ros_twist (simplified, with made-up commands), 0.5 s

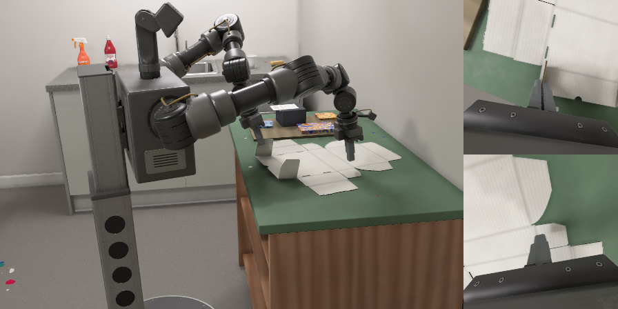R 684 -123 52, 15 -1 -99, -1 -100 0, 0. L 448 113 67, 32 0 -95, -1 -100 0, 2. Base. Camera -154 -1461 652, 28 89 -35, 95 -31 -4

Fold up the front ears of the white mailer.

right_twist: {linear: {x: -0.009, y: -0.028, z: 0.029}, angular: {x: -0.01, y: -0.78, z: -0.01}}
right_gripper: {position: 0.000}
left_twist: {linear: {x: 0.088, y: -0.034, z: 0.020}, angular: {x: 0.01, y: 0.70, z: 0.00}}
left_gripper: {position: 0.000}
cmd_vel: {linear: {x: 0.000, y: 0.000}, angular: {z: 0.000}}
